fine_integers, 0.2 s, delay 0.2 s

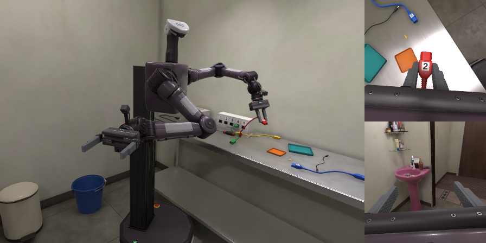R 82 -688 257, 2 -100 -7, -100 -2 2, 110. L 605 158 209, 34 -34 -88, -89 -42 -18, 25. Base. Camera 427 -1176 506, -23 94 -26, 97 25 6
8210,-68751,25686,12886,-12322,11760,11000,60460,15840,20903,24571,-16280,7438,2472,0,0,0

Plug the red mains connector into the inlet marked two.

8251,-68799,25652,12886,-12328,11766,11000,60708,16833,25020,28215,-11446,6850,0,-1,-5,1
